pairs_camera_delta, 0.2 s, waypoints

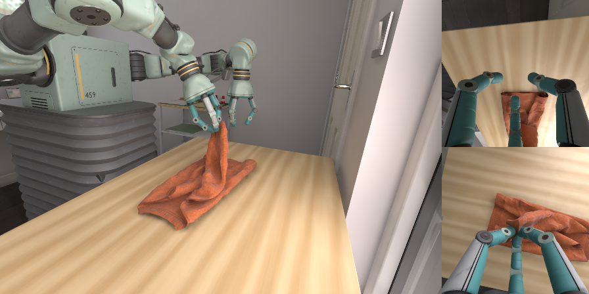R -16 -60 645, 43 88 22, -62 46 -64, 3, tips 0 -8 146, 6 8 146, -8 8 147. L 65 -96 836, -5 95 31, 100 3 6, 50, tips 0 33 147, 29 -16 147, -28 -17 147. Base. Camera 1050, 5 -95 -32

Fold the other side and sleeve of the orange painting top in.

R: position x=-8 y=+7 z=+16 rotation rx=-1.8 ry=-4.0 rz=-2.4 grip=-3 thumb thumb_x=+0 thumb_y=+9 thumb_z=-5 index index_x=-1 index_y=-5 index_z=-1 middle middle_x=+3 middle_y=-4 middle_z=-2 | L: position x=+0 y=+0 z=+0 thumb thumb_x=+0 thumb_y=+0 thumb_z=+0 index index_x=+0 index_y=+0 index_z=+0 middle middle_x=+0 middle_y=+0 middle_z=+0 | base forward=+0 left=+0 turn_left=+0.0
